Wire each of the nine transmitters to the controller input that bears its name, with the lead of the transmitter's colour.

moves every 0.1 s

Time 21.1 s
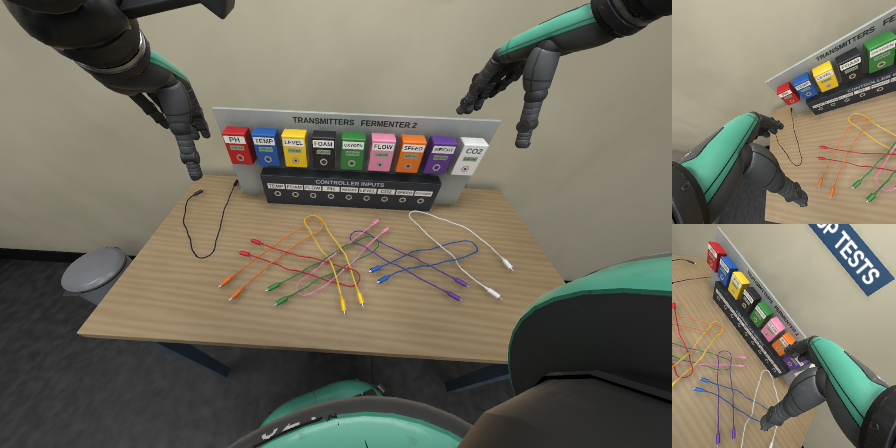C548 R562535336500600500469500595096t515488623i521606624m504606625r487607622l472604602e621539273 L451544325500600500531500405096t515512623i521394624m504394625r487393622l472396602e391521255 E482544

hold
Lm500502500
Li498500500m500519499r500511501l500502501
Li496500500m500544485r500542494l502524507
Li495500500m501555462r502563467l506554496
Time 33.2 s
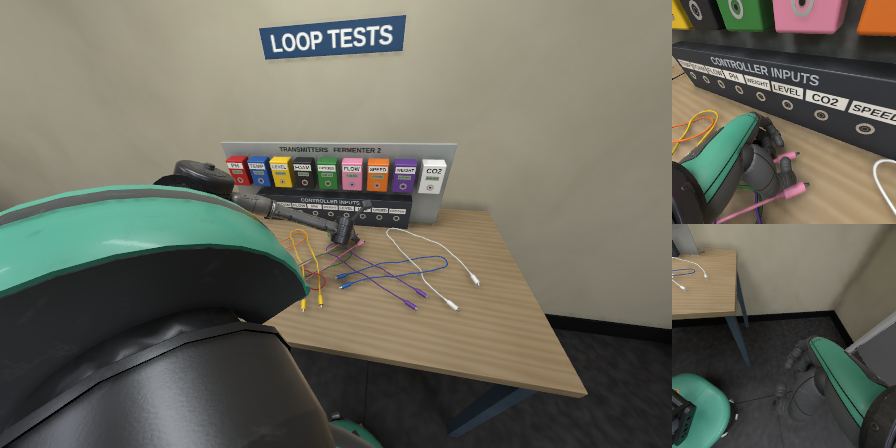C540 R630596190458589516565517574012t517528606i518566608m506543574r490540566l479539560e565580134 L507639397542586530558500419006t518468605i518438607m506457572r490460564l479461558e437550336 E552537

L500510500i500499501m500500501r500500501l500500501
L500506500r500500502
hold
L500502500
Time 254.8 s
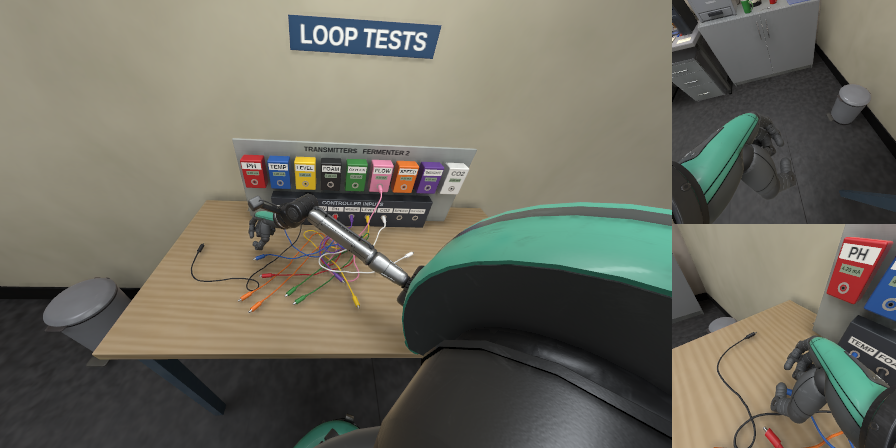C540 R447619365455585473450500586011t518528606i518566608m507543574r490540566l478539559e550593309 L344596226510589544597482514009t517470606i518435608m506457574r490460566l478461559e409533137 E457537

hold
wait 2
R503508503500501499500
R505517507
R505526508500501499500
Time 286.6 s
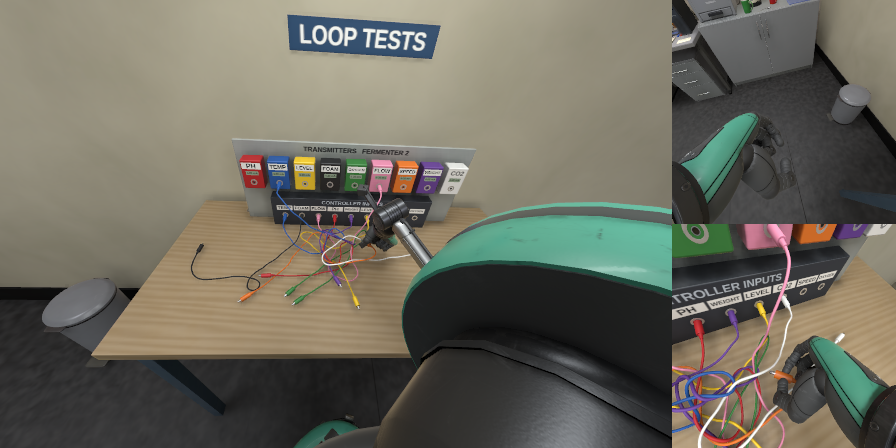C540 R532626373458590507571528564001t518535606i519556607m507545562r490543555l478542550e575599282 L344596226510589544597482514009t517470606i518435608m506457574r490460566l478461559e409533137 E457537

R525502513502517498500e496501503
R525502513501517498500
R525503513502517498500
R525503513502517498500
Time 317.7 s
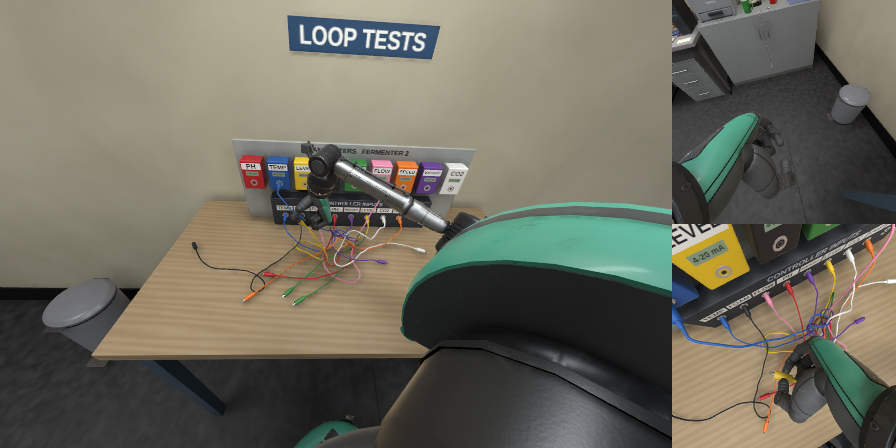C540 R479603371433573485562566542001t517535606i518557608m507545562r490543556l478542551e567571324 L344596226510589544597482514009t517470606i518435608m506457574r490460566l478461559e409533138 E457537

R494492513501519501500
R495493513501519501500
R494492513502518501500
R495492512502518501500
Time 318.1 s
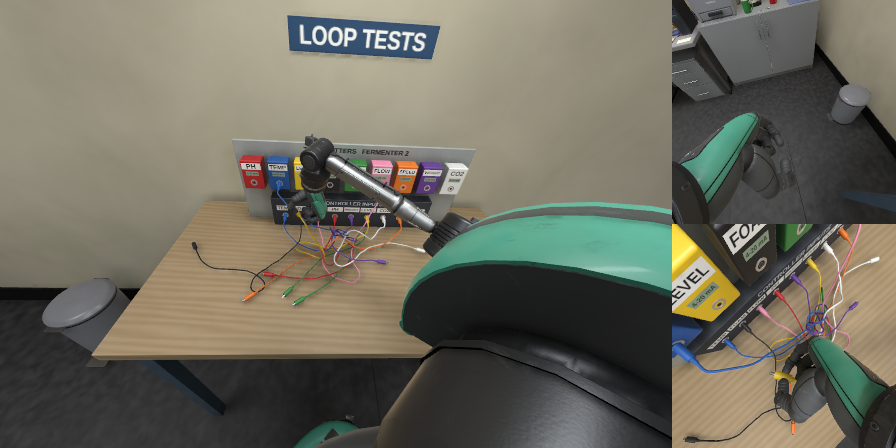C540 R477600377430572505570566525001t517535606i518557608m507545562r490543556l478542551e562572325 L344596226510589544597482514009t517470606i518435608m506457574r490460566l478461559e409533138 E457537

R495491513502518502500e488499504
R496492513502518502500
R496491514502518502500
R497492515502518502500
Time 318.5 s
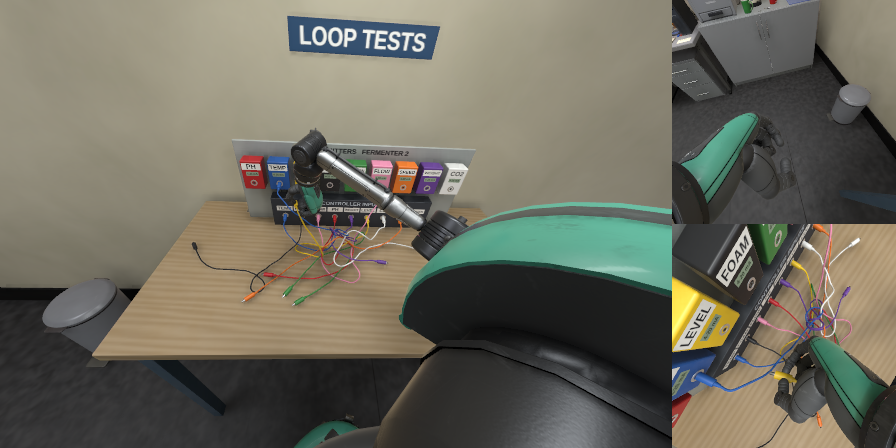C540 R475597384433569526573568508001t517535606i518557608m507545562r490543556l478542551e557572327 L344596227510589544597482514009t517470606i518435608m506457574r490460566l478461559e409533138 E457537

R498493517502517502500
R499495517502514502500
R500496516501511502500
R503498515501507501500
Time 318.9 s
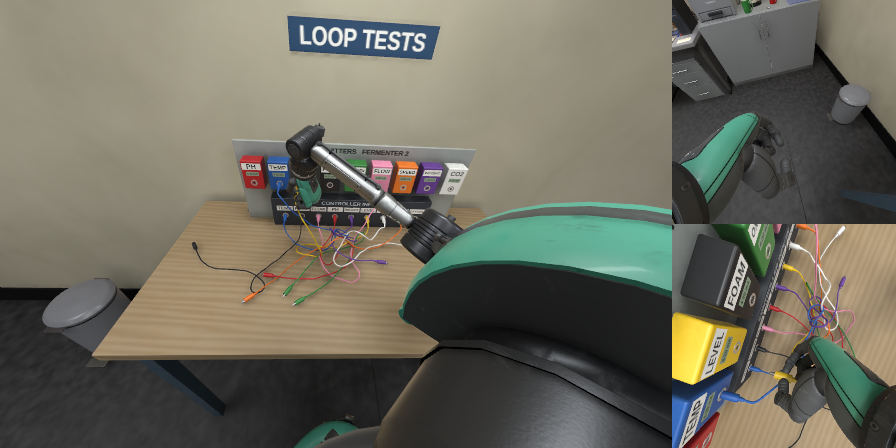C540 R475595391437567539572570495001t517535606i518557608m507545562r490543556l478542551e551572328 L344596227510589544597482514009t517470606i518435608m506457574r490460566l478461559e409533138 E457537

R504500513501504501500
R502501507
hold
hold
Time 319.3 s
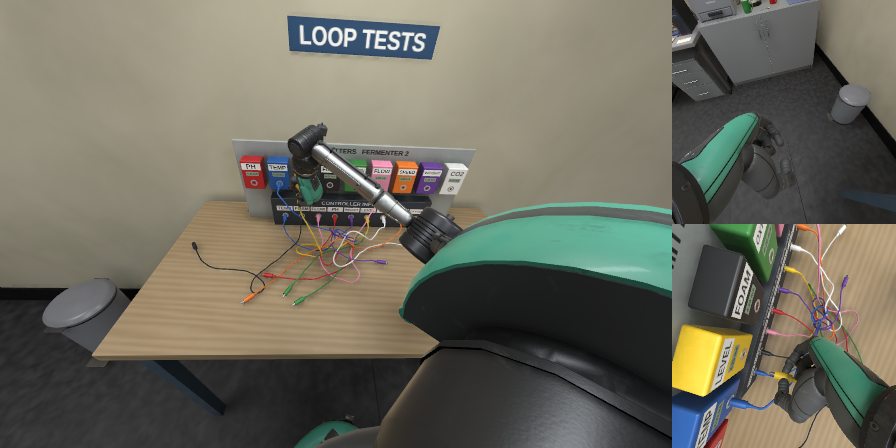C540 R476595394437566541571570495001t517535606i518557608m507545562r490543556l478542551e551572328 L344596227510589544597482514009t517470606i518435608m506457574r490460566l478461559e409533138 E457537

hold
hold
R502501506
R504503512
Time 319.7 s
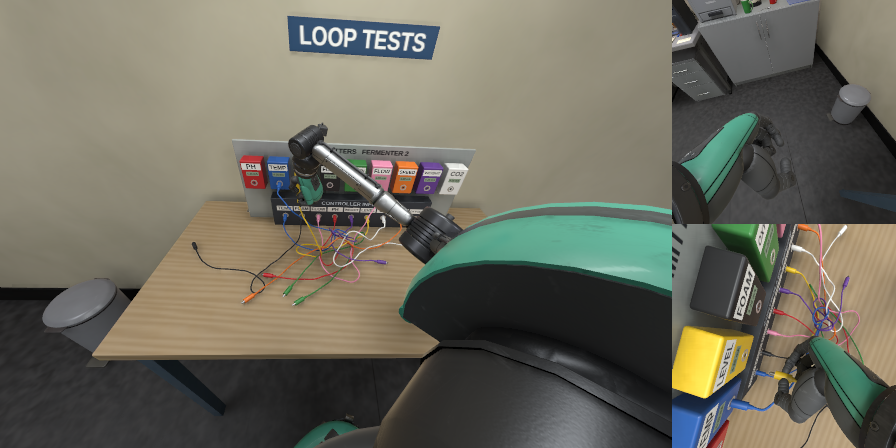C540 R476595395437566541571570495001t517535606i518557608m507545562r490543556l478542551e551572328 L344596227510589544597482514009t517470606i518435608m506457574r490460566l478461559e409533138 E457537

R505504517
R506504518
R505503515
R503502510
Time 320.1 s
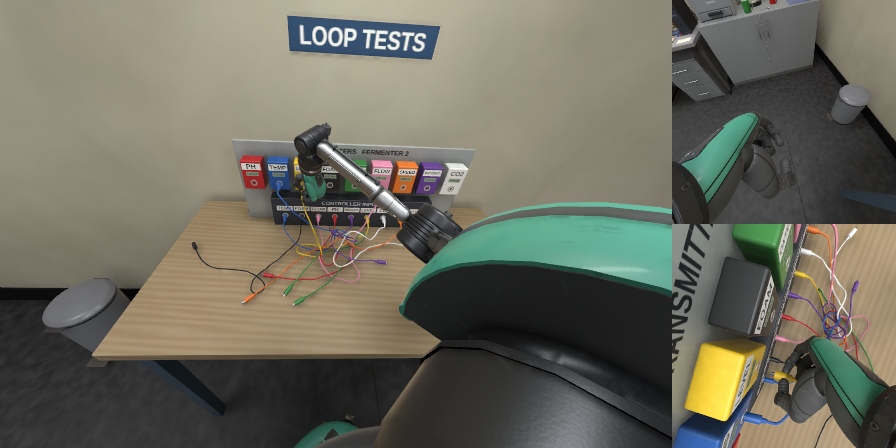C540 R478597402437566541571570495001t517535606i518557608m507545562r490543556l478542551e549571329 L344596226510589544597482514009t517470606i518435608m506457574r490460566l478461559e409533137 E457537

R502501505t503508497
R501500502
hold
hold
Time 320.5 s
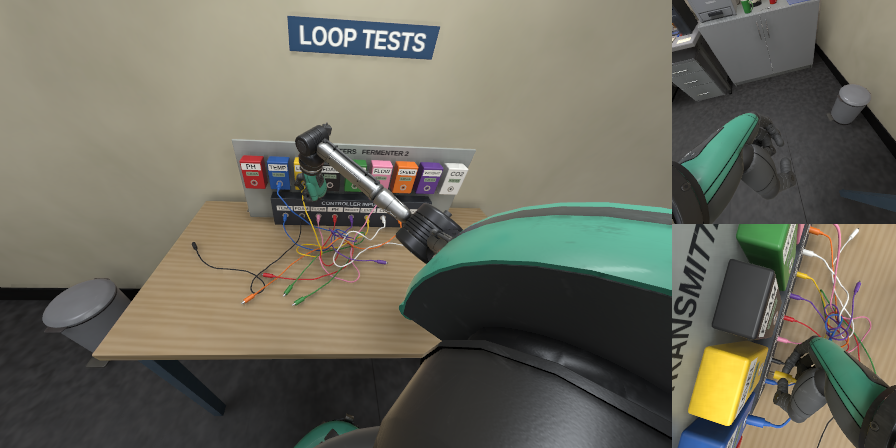C540 R479598403437566541571570495001t518535606i518557608m507545562r490543556l478542551e549571329 L344596227510589544597482514009t517470606i518435608m506457574r490460566l478461559e409533138 E457537

hold
R500500502500502499500
R500501505
R499501506500502499500
R499500506
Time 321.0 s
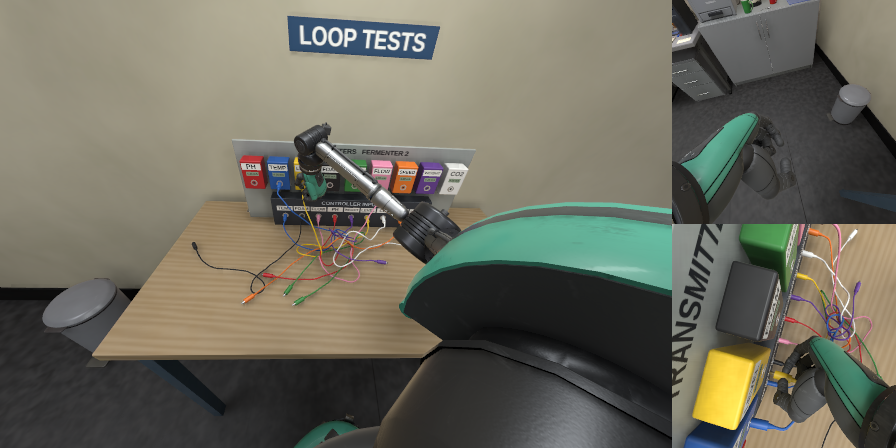C540 R479598404439567542572569493001t518535606i518557608m507545562r490543556l478542551e547570329 L344596227510589544597482514009t517470606i518435608m506457574r490460566l478461559e409533138 E457537

R500500506500501500500
R500499506
R500499506
R500499506
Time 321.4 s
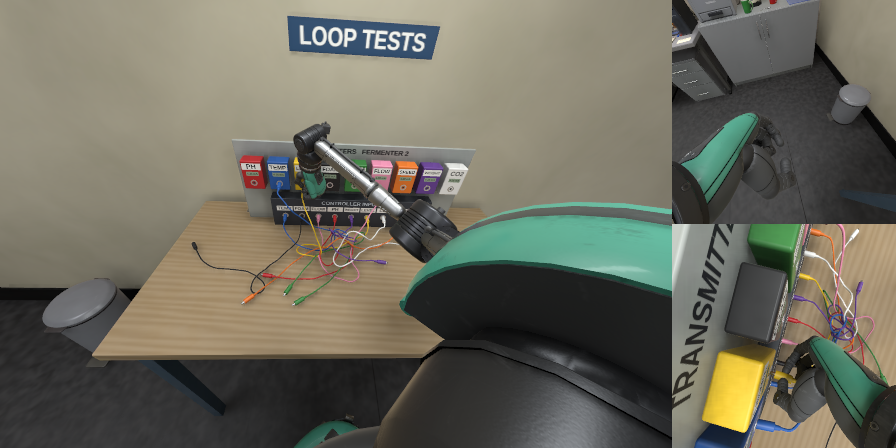C540 R478598407439567543572569492001t518535606i518557608m507545562r490543556l478542551e545569330 L344596227510589544597482514009t517470606i518435608m506457574r490460566l478461559e409533138 E457537

Rt501510495i502490494
Rt501512494i503489493
Rt501513493i503487492
R501500501t501515492i501485490
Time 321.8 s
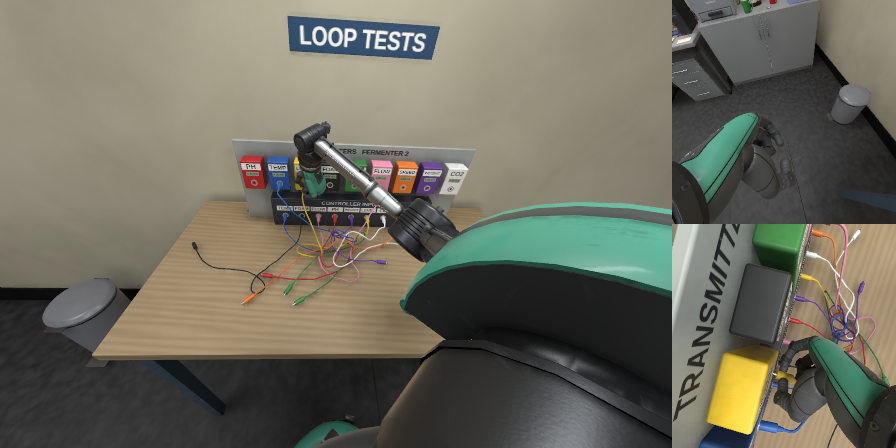C540 R479598408440567543572569492001t517536606i523557609m507545562r490543556l478542551e545569330 L344596227510589544597482514009t517470606i518435608m506457574r490460566l478461559e409533138 E457537

Rt503516490i499483488
Rt503512494i502488492
Rt503507496i501492494r500500499
R500500502i502492495
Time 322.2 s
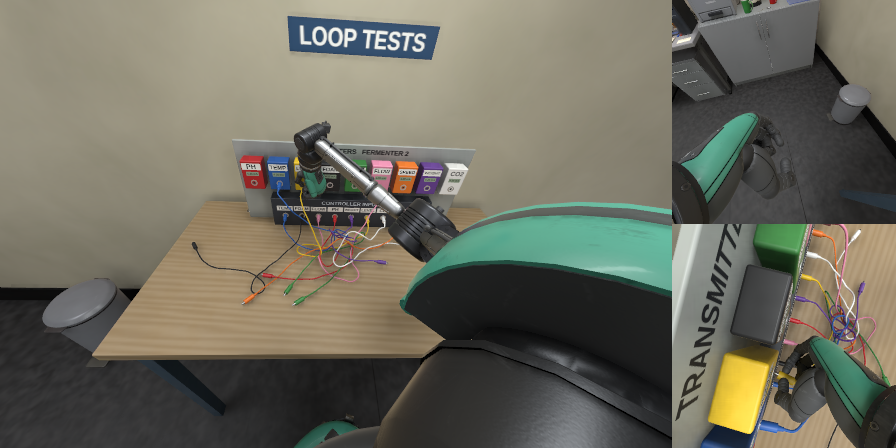C540 R479598408440567543572569493000t517536606i518557608m507545562r490543556l478542551e545569330 L344596227510589544597482514009t517470606i518435608m506457574r490460566l478461559e409533138 E457537

R499499503
Rt502509496i502491495
R500499502t502511494i502489493
Rt502513494i502487492
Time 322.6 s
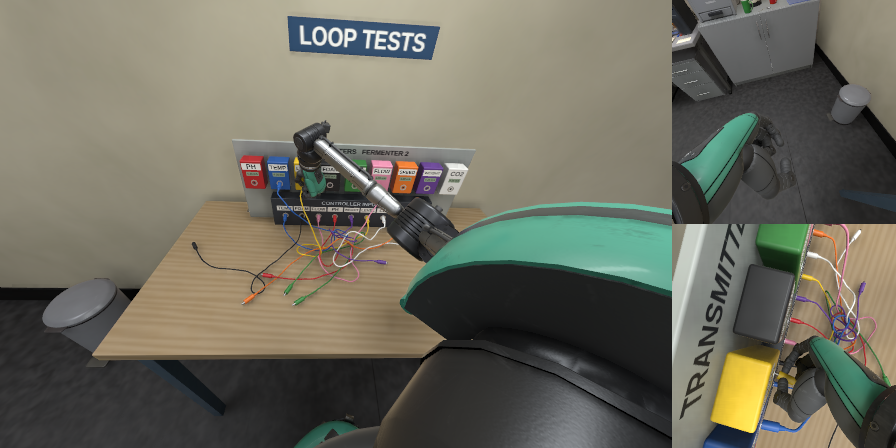C540 R478598409440567543572569492001t518535606i520557608m507545562r490543555l478542550e544569330 L344596227510589544597482514009t517470606i518435608m506457574r490460566l478461559e409533138 E457537

Rt502514492i502486490
Rt502516491i502484489
Rt503517490
hold
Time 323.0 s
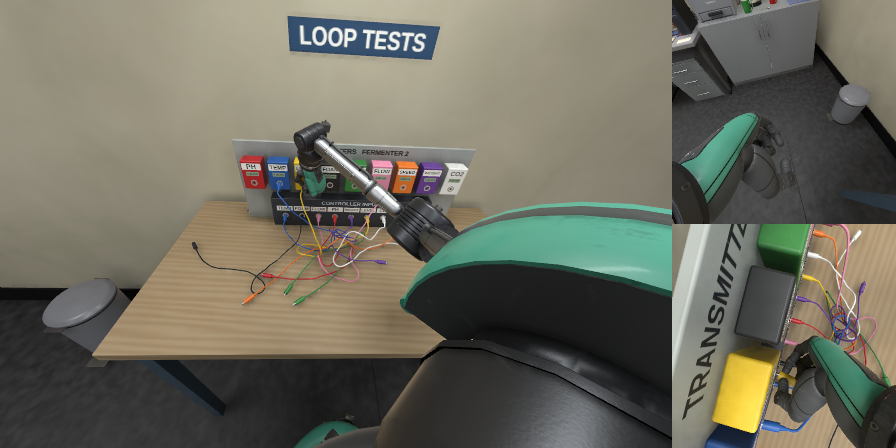C540 R478598409440567543572569493001t518536606i518557608m507545562r490543555l478542550e544569330 L344596227510589544597482514009t517470606i518435608m506457574r490460566l478461559e409533138 E457537

hold
hold
hold
R501500500501501500500
R502499501502502500500
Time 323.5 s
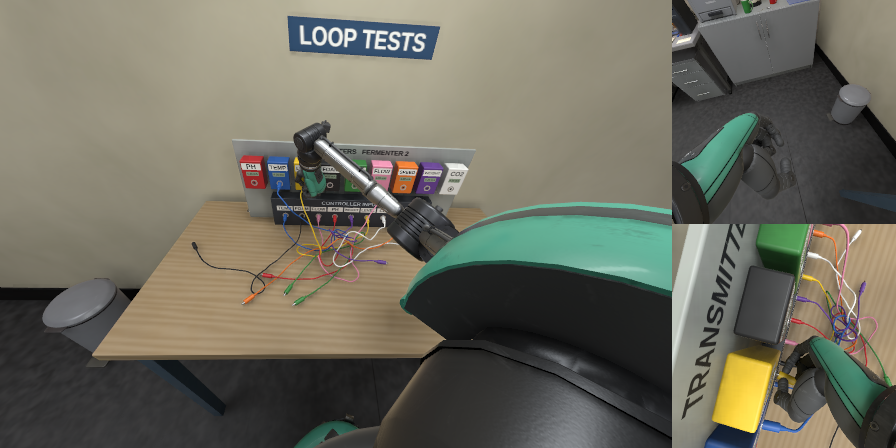C540 R478598409440567544572569493001t518536606i518557608m507545562r490543555l478542550e544569330 L344596227510589544597482514009t517470606i518435608m506457574r490460566l478461559e409533138 E457537

R502499502
R502498503501502500500
R502497504
R501497505
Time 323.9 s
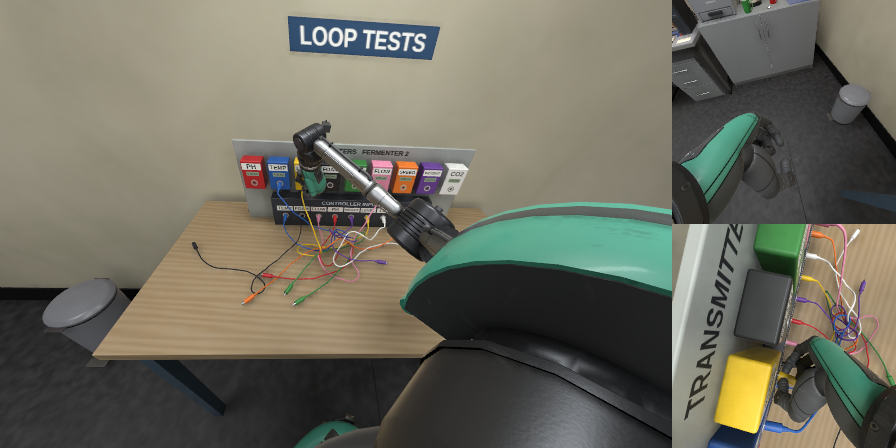C540 R479597410441566546572569492001t517536606i518557608m507545562r490543555l478542550e545569330 L344597227510589544597482514009t517470606i518435608m506457574r490460566l478461559e409533138 E457537

R501497506
R501497506
Ri504483488
R500497503
hold
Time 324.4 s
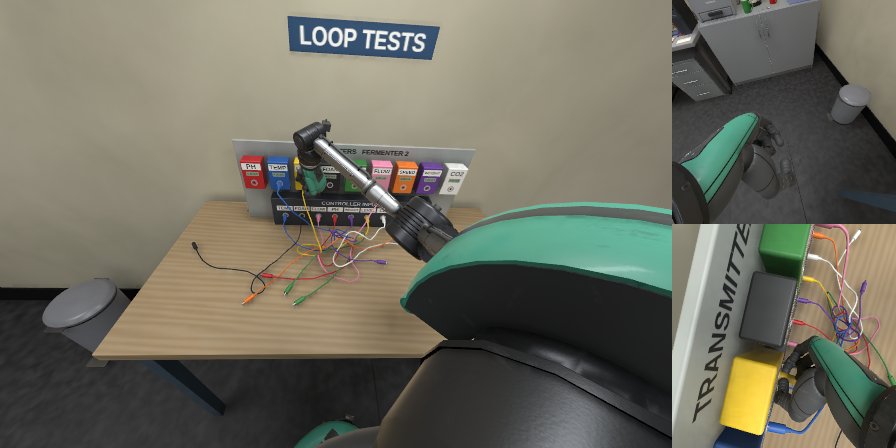C540 R479597411441566546572569492000t517536606i518557609m507545562r490543555l478542550e544568331 L344596227510589544597482514009t517470606i518435608m506457574r490460566l478461559e409533138 E457537

hold
R500498501
R500499499t502512493i503486491
R500500498t501504498i501495498
Rt500499500i500501500
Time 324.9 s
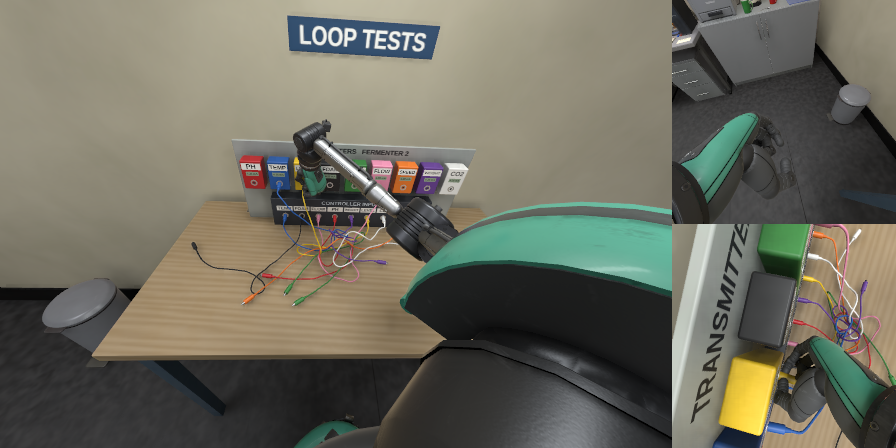C540 R479597410441566546571569492001t518535606i519557609m507545562r490543555l478542550e544569330 L344596226510589544597482514009t517470606i518435608m506457574r490460566l478461559e409533137 E457537

Rt500499500
Rt500498500i500502500
Rt500497500i500502499
Rt500494501i499507499m500499502r500499501l500499501
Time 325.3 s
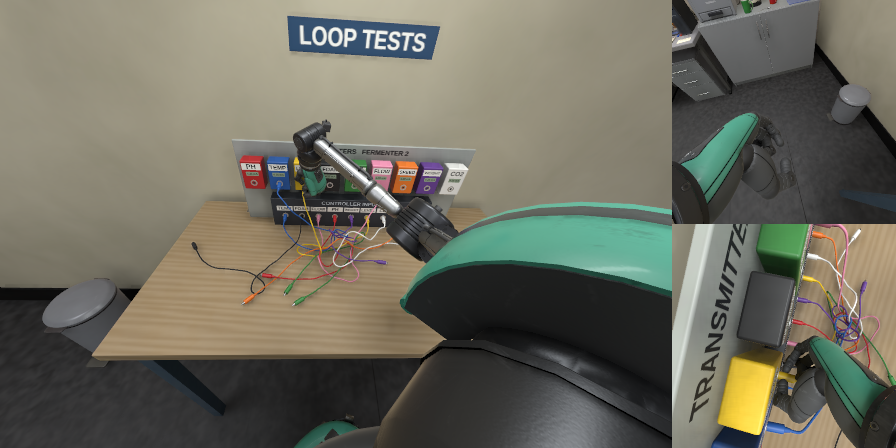C540 R479597410441566546572569492005t517533606i518560608m507545562r490543555l478542550e544569330 L344596227510589544597482514009t517470606i518435608m506457574r490460566l478461559e409533138 E457537

Rt500496501i499507499m500499505r500497503l501497503
Rt500498500i499504500m500499506r500499505l500499504
Rm500500506r500499504l501499503
Ri500499500m500500506r500499506l501500506
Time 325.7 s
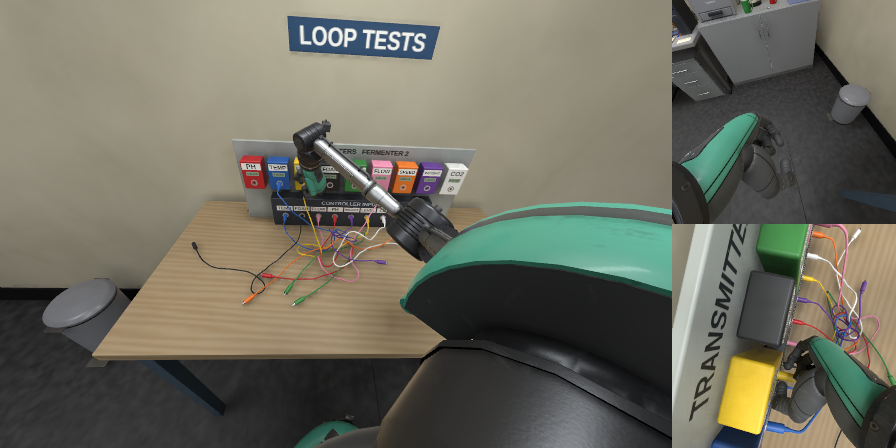C540 R479597410441566546572569492010t517530606i517566608m507544570r490541561l478540555e544569330 L344596227510589544597482514009t517470606i518435608m506457574r490460566l478461559e409533138 E457537

R500500498501499500500m500499505r500499505e506499501
R501501495503497499500i500499500r500500504
R502502493503497499500r500500502
R501502494503497500500m500500501l500500501
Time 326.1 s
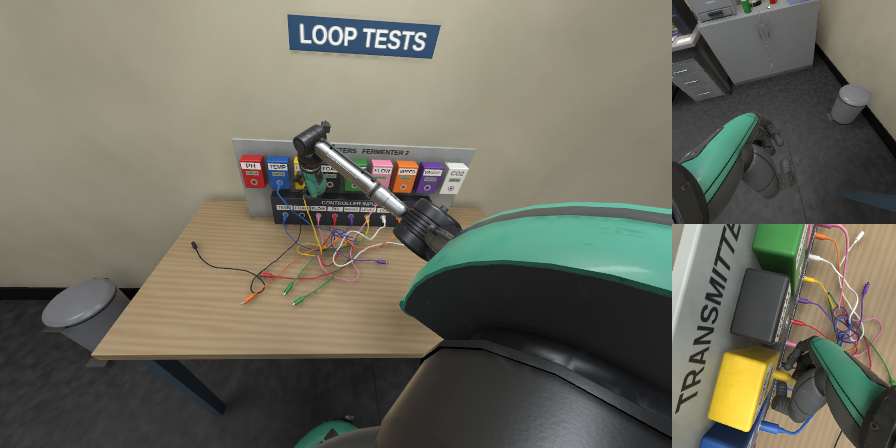C540 R479597408440565546572569497010t517530606i517565608m507543574r490540565l479539559e547569330 L344596226510589544597482514009t517470606i518435608m506457574r490460566l478461559e409533137 E457537

R501501496
hold
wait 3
Rt500502500i500497500
Rt500505500i501495500
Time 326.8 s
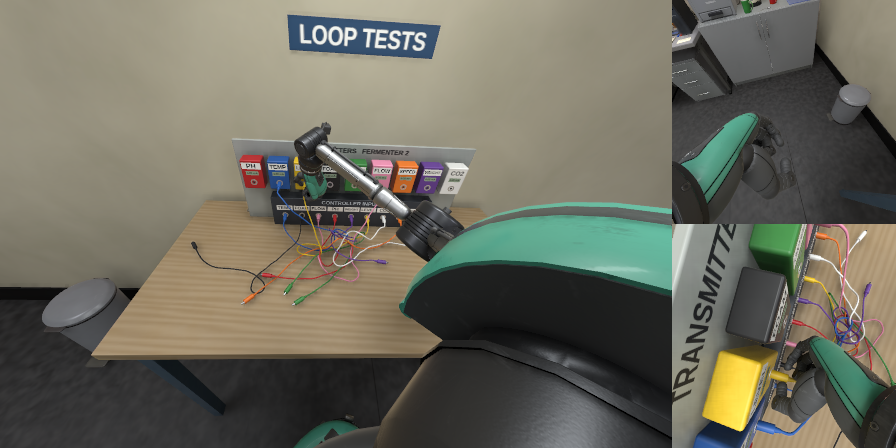C540 R479598407439564547572569498009t517530606i518564608m507543574r490540566l479539560e549570329 L344596226510589544597482514009t517470606i518435608m506457574r490460566l478461559e409533137 E457537

Ri501495500
Ri501495500
Rt500497500i500495500
Ri500495500
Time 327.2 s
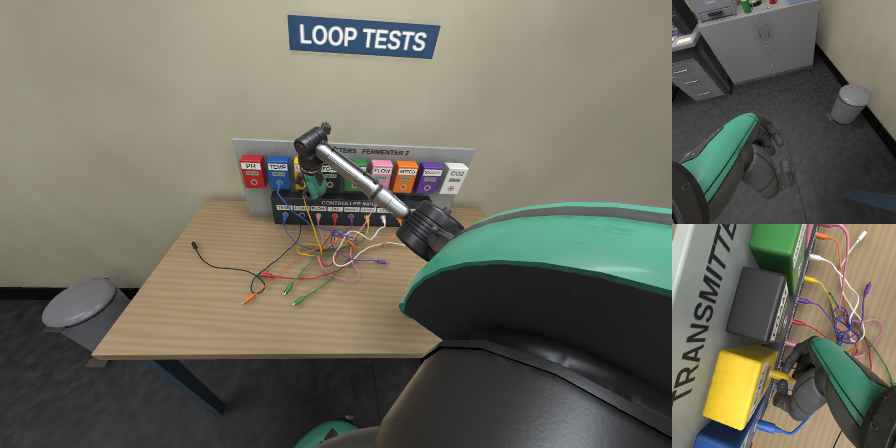C540 R479598407439564547572569499002t517534607i519559608m507543574r490540566l479539560e549569330 L344596226510589544597482514009t517470606i518435608m506457574r490460566l478461559e409533138 E457537

Rt500501498i500497498
Rt501510495i502492494m500500498r500501498l500500498
Rt501513494i502490493m500500497r500500497l501500497
Rt501508497i502493496m500500497r500500497
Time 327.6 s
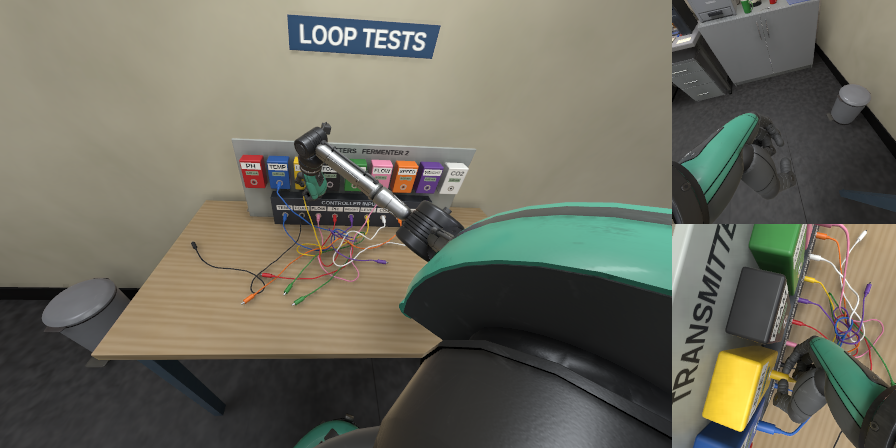C540 R479598407439564547572569499001t518534605i519556607m507543572r490540564l479539558e549570329 L344596226510589544597482514009t517470606i518435608m506457574r490460566l478461559e409533137 E457537

Rm500500497r500500497l501501497
Rm500500497r500500497
Rm500500497r500500497l500500498
Rt500506497i500492496m500500497r500500497l500500498
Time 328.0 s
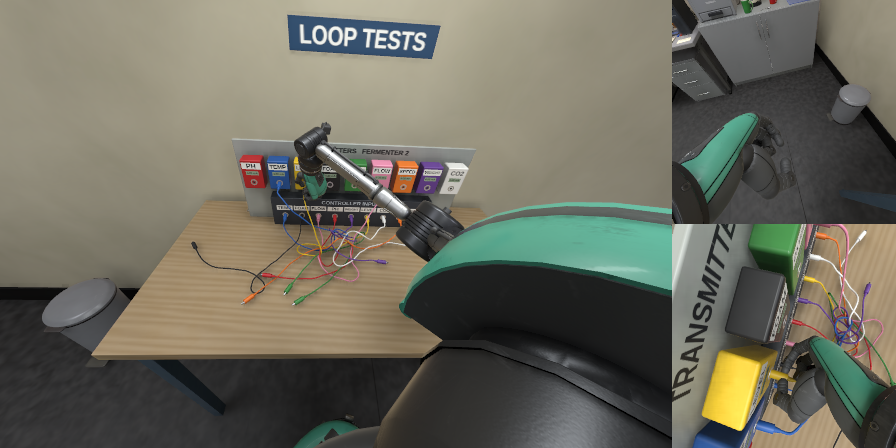C540 R479598407439564546572569498000t518534606i520556608m507543569r490540560l479540555e549570330 L344596226510589544597482514009t517470606i518435608m506457574r490460566l478461559e409533138 E457537

hold
Rm500500497r500501497l500501498
hold
hold
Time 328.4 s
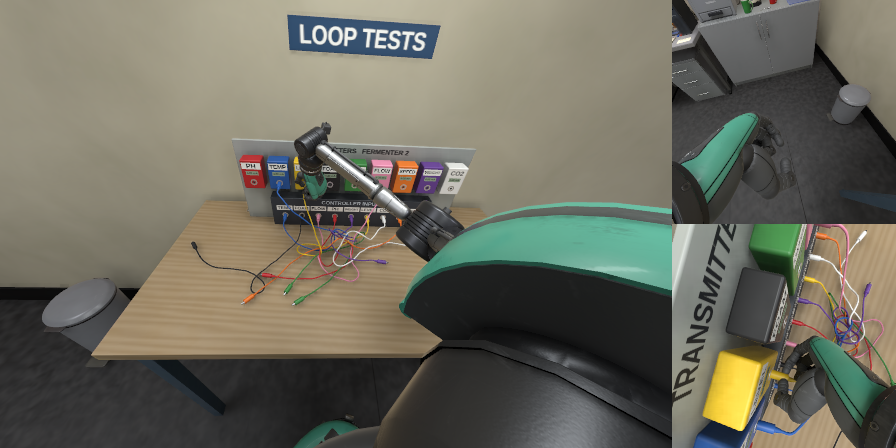C540 R479598407439564547572569499000t517534606i519556608m507543565r490541557l478541552e549569329 L344596226510589544597482514009t517470606i518435608m506457574r490460566l478461559e409533137 E457537

R500501500m500501498r500501499l500501499
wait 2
R500500502t501508496i502491495m500501499r499501499l500500499
R500499503t501510495i502489494
R501498505t502512494i502487492
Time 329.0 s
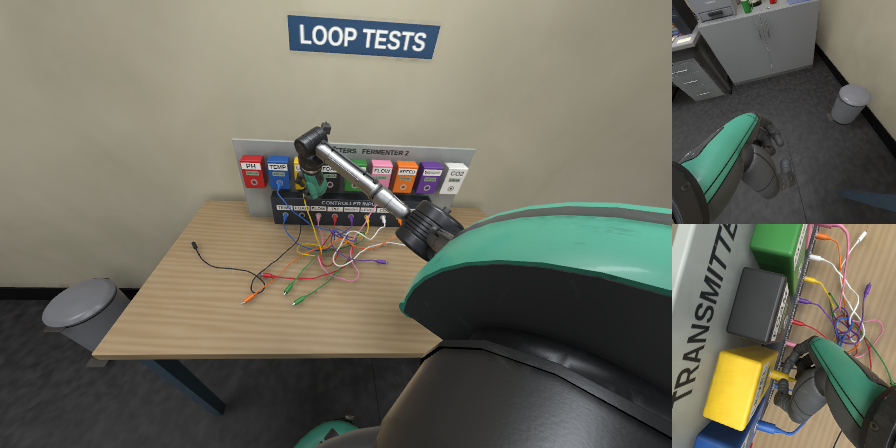C540 R479597408439565546572569499001t517535606i519556608m507545563r490542556l478542551e549569330 L344596227510589544597482514009t517470606i518435608m506457574r490460566l478461559e409533138 E457537

R501498506t502513493i502486491r500501500
R500497507t503515492i503484490
R500497508t503516491i502483488
R500497507
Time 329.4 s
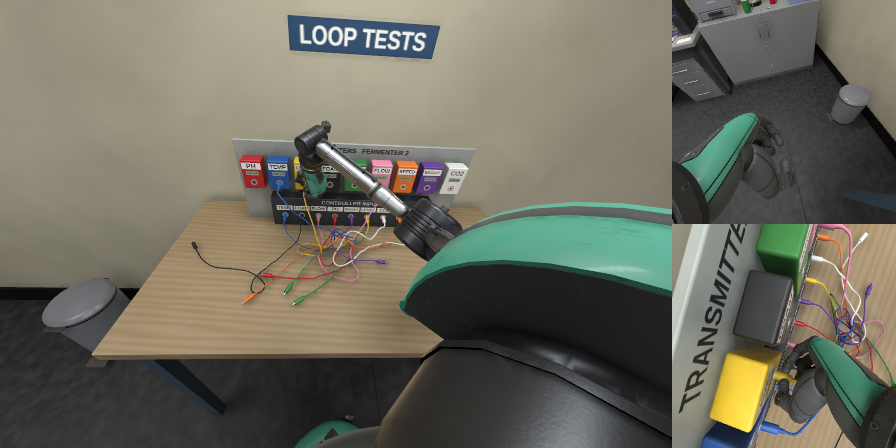C540 R479597409439565546572569498001t516535605i519557608m507545563r490543556l478542551e548569330 L344596227510589544597482514009t517470606i518435608m506457574r490460566l478461559e409533138 E457537

R500497507
hold
R501497506
hold
Rt505515492i503483488
Rt505513494i503485490
R500499502t504509496i502488493
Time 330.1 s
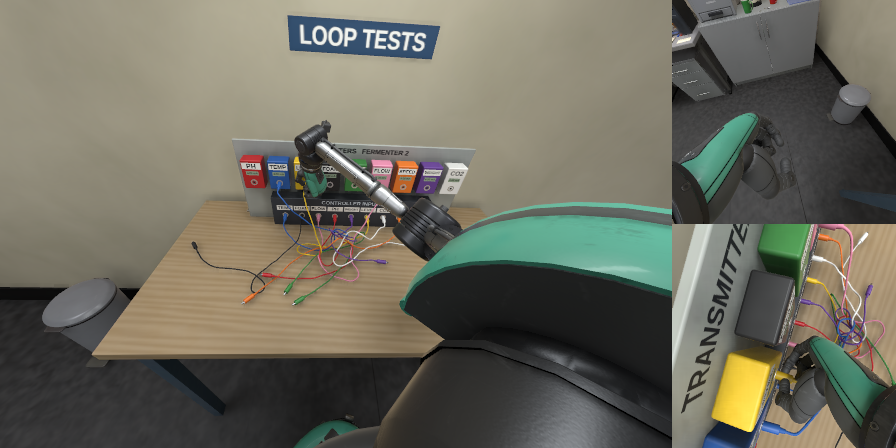C540 R479597410439565546572569498001t516535605i519557608m507545563r490543556l478542551e547569330 L344596227510589544597482514009t517470606i518435608m506457574r490460566l478461559e409533138 E457537

R500500498t504507497i502490494
R500500497t504505498i502492495
R500500496t502503499i501495497
R500500495
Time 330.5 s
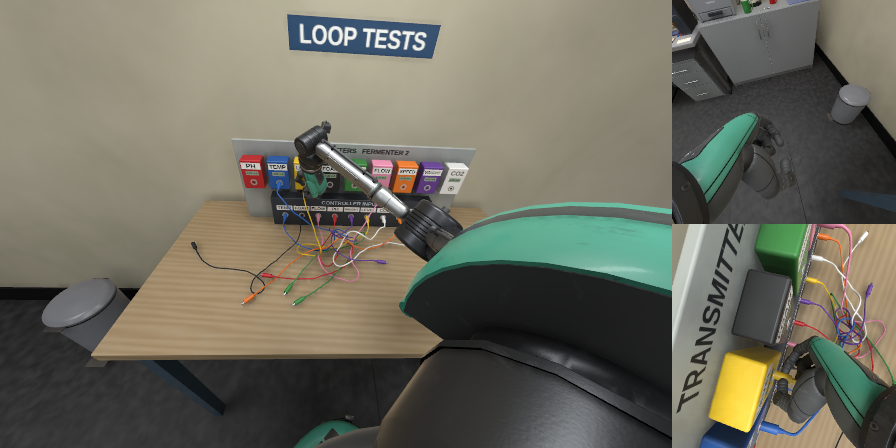C540 R479597408439564547572569499002t518534606i519556608m507545563r490543556l478542551e548569329 L344596226510589544597482514009t517470606i518435608m506457574r490460566l478461559e409533137 E457537

R500500494t500502499i500496498
hold
Rm500500501l501500501
Ri501497498r500500501
hold
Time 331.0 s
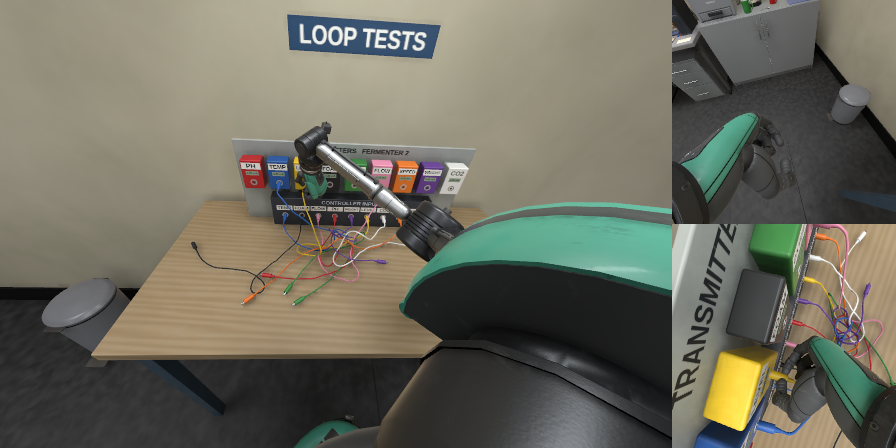C540 R479597407439564547572569498002t519534606i519556608m507545563r490543556l478542551e549570329 L344596226510589544597482514009t517470606i518435608m506457574r490460566l478461559e409533137 E457537

Rt499502499i500498499 L501500498
Rt500501500i500499500 L506500491501502501500
Rt500499500i500501500r500500499 L512502482501504502500t501502500i500499500
Rt500498500 L520510470502507504500
